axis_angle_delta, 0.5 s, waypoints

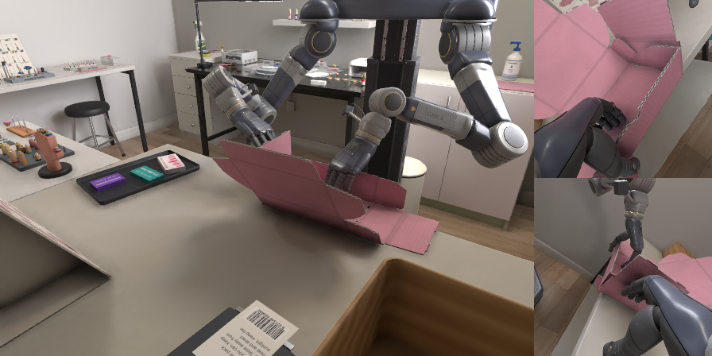R 456 -211 847, 2 13 -99, 23 97 13, 82, tips 15 -1 124, 21 95 127, 4 98 125, -13 99 122, -28 98 105. L 460 19 800, -5 3 -100, -86 50 6, 60, tips 15 -9 125, 21 -84 126, 4 -84 125, -12 -85 122, -27 -87 109. Base. Camera 1247 236 1242, -78 -43 -45, -47 88 -2

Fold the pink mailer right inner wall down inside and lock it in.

right position: 1.7 1.2 3.9; rotation: 0.92 -0.20 0.32 8.4; gripper: 6.4; thumb: -0.1 0.8 0.0; index: 0.0 -0.8 -0.1; middle: 0.0 -1.2 0.0; ring: 0.0 -1.2 0.0; little: 0.0 -0.8 0.4
left position: -0.2 0.0 -0.6; rotation: 0.40 0.89 -0.23 1.3; gripper: 6.1; thumb: 0.0 0.0 0.0; index: 0.0 -0.1 0.0; middle: 0.1 -0.2 0.1; ring: 0.0 0.0 0.0
base: 0.0 0.0 0.0
